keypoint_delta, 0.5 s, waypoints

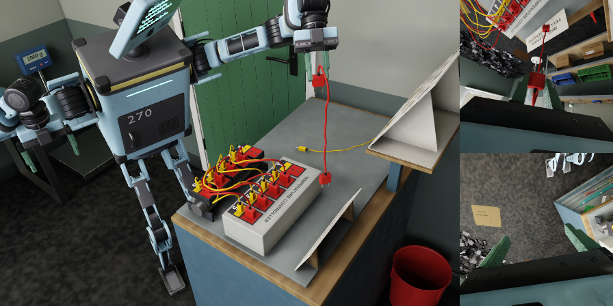R -567 626 873, 0 100 0, 85 0 52, 110. L 181 489 949, -2 77 -64, 100 -1 -4, 31. Base. Camera 936, -7 60 80, 99 11 0

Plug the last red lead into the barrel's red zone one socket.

R500500500 L513460520478501500504501503 B500500500
